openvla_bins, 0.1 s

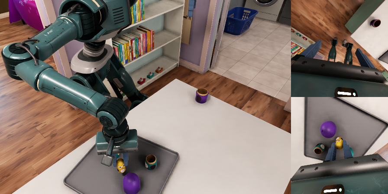R -77 198 664, 1 76 64, -100 6 -6, 22. L 217 -408 1013, 2 77 64, -28 62 -73, 110. Base. Camera 660, -1 -77 -64

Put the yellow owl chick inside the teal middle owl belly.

135 116 122 128 128 128 0 128 128 128 128 128 128 255 128 128 128
